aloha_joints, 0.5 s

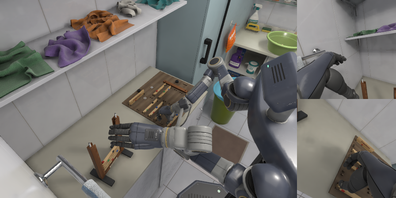R joints 74 83 -123 117 25 -61 95, 421 -313 868, 0 1 -100, 91 -42 0, 39, tips 15 20 125, 24 74 125, 7 73 125, -10 40 66, -22 39 60. L joints -38 77 24 117 -33 -104 2, 511 123 1321, 62 -34 -71, -78 -34 -52, 96, tips 15 12 123, 21 -106 124, 4 -106 125, -13 -107 122, -28 -104 102. Torso joints 604. Base. Camera 379 486 1852, 13 -70 -70, -98 -18 0
[-0.665, 1.346, 0.421, 2.042, -0.575, -1.811, 0.035, 1.00, 0.015, 0.012, 0.123, 0.021, -0.106, 0.124, 0.004, -0.106, 0.125, -0.013, -0.107, 0.122, -0.028, -0.104, 0.102, 1.285, 1.446, -2.147, 2.036, 0.442, -1.067, 1.661, 0.40, 0.015, 0.020, 0.125, 0.024, 0.074, 0.125, 0.007, 0.073, 0.125, -0.010, 0.040, 0.066, -0.022, 0.039, 0.060, 0.604, 0.000, 0.000, 0.000]

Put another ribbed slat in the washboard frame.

[-0.665, 1.341, 0.425, 2.042, -0.572, -1.807, 0.035, 1.00, 0.015, 0.012, 0.123, 0.021, -0.106, 0.124, 0.004, -0.106, 0.125, -0.013, -0.107, 0.122, -0.028, -0.104, 0.102, 1.616, 1.500, -2.323, 2.043, 0.267, -0.806, 1.623, 0.41, 0.015, 0.020, 0.125, 0.023, 0.073, 0.126, 0.007, 0.072, 0.125, -0.010, 0.041, 0.066, -0.021, 0.039, 0.059, 0.605, 0.000, 0.000, 0.000]
